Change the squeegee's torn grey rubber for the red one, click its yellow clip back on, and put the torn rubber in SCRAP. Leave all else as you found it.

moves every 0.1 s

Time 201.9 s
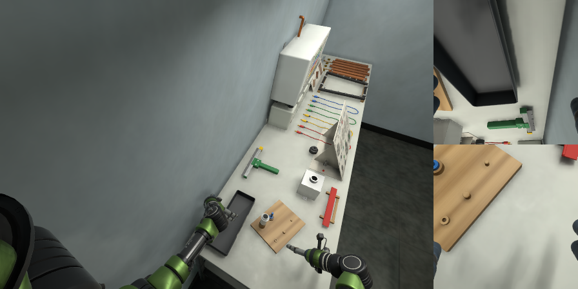C547 R596732316510587549599497485126t500425646i512574647m488574647e554660223 L509733365536584540432495573126t500575645i512426647m488426647e455659261

R499499499t500501500i500499500m500499500 L499499499t500499500i500501500m500501500
R497492502t500509500i500491500m500491500 L499494495500498498500t500491500i500509500m500509500
R494482507501499499500t500512500i500488500m500488500 L499486488501495494500t500488500i500512500m500512500
R490467513502498498500t500511500i500489500m500489500 L499475480501491489500t500489500i500511500m500511500
R486453518503498498500t500510499i500490499m500490499 L499466474501488485500t500498500i500500499m500500499
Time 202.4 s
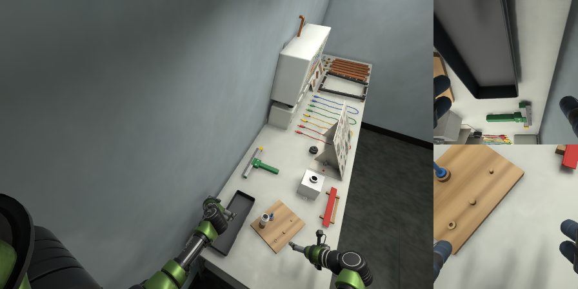C547 R594727319510586550599496486106t500438646i512561647m488561647e553660222 L508728361539581543427499569107t500563646i512438647m488438647e452660258

R483444522504497498500t500511500i500489500m500489500 L499459474501486482500t500489501i500508501m500508501
R481439525504497498500t500511500i500489500m500489500 L500457477501485481500t500497500i500504500m500504500
R481438526504497497500t500512500i500488500m500488500 L501457483501484480500t500490501i500509501m500509501
R481437526504497497500t500511500i500489500m500489500 L502457489501484480500t500476500i500519501m500519501
R481438526504497497500t500504500i500497500m500497500 L503458495501484479500t500494500i500505500m500505500
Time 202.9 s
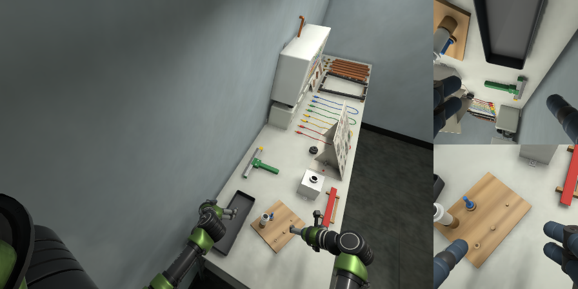C547 R587703329511583554599493489072t500455646i512544647m488544647e554660223 L509712355549569553417518552076t500545647i512452648m488452648e445659248

R481438526504497498500t500517498i500487499m500487499 L503459500500484479500t500509498i500494499m500494499
R481438525504497498500t500504500i500497500m500497500 L503461504500484479500
R481437525504497498500t500516497i500486498m500486498 L503462507500484480500t500510499
R481437525504497498500t500495500i500503500m500503500 L503464510500484480500
R481437526504497498500 L503466512499484479500
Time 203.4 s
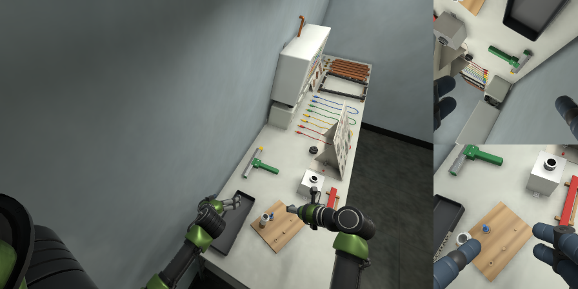C547 R580679339512580559599491493055t500464645i512536646m488536646e558660229 L511696357553555565416542534100t500559646i512443647m488442647e444659246

R481438525504497497500t500491501 L502468514499484479500
R481438525504497497500 L502470514499485479500
R481437525504497497500 L501472513499485479500
R481437525504497498500 L500475512498485479500
R481437525504497498500 L498478510498484480500
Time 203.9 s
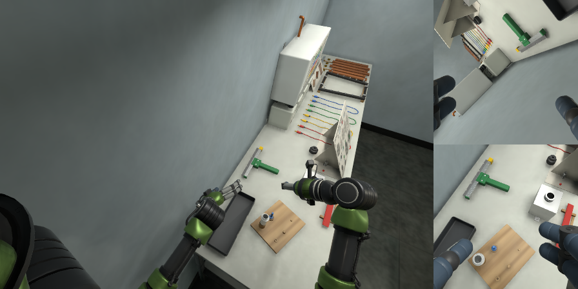C547 R573655350512577563599487496065t500458645i512541646m488541646e562658243 L511685363552541575426565516100t500559646i512442647m488442647e446659248

R481438525504497498500 L497481507497485480500
R483442523504497498500 L497485503498486481500
R485449520503497498500 L496488500498488483500
R489463514 L496492498498491488500
R493478508502499499500
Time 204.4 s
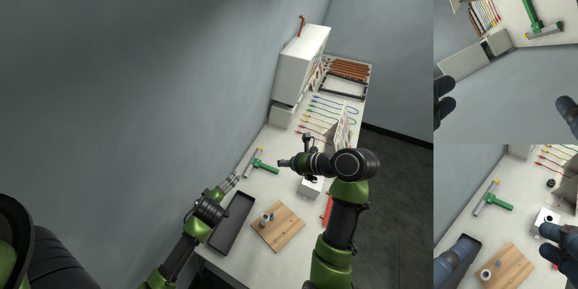C547 R567635358512574566599485499065t500458645i512541646m488541646e565653261 L510680364547533582441581502100t500559646i512442647m488442647e446659247

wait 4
R500499499
hold
hold
R500498498 L500499498
hold
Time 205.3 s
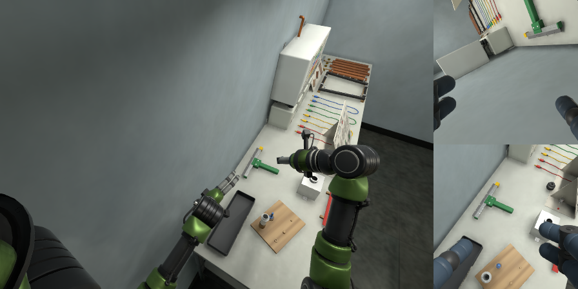C547 R567634359512573567599485499065t500458645i512541646m488541646e565653262 L510680364547532582442581501100t500559646i512442647m488442647e446659247

hold
R499499498
hold
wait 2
B499499500
B496492500
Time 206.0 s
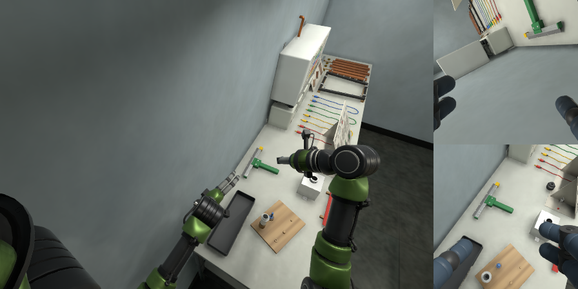C547 R567634358512573567599485499065t500458645i512541646m488541646e565653262 L510680364547532582442581501100t500559646i512442647m488442647e446659247

B491480500
B485466500
L505497495501500500500 B480455500
B476447500
B474443499
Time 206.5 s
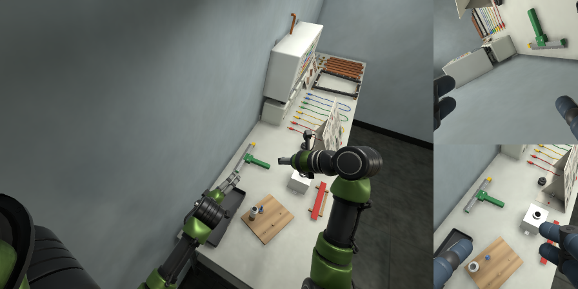C547 R568633357512573567599484499065t500458645i512541646m488541646e567653261 L511680363547532582442582501100t500559646i512442647m488442647e447659246

B473442499
B475446500
B479453500
B484463500
B489475500
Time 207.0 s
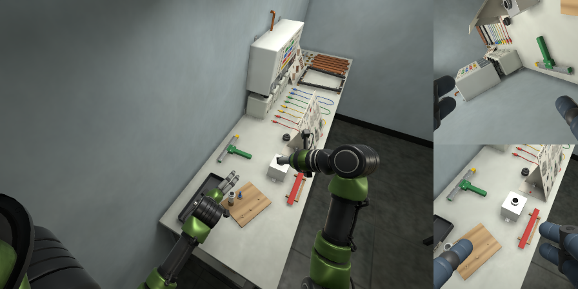C547 R566634359512573568599485499066t500458645i512541646m488541646e563653264 L509679365547532583442581502100t500559646i512442647m488442647e444659249

B494488500
B498495502
B500493508
B500485516
R503499497500500500500 B500476522
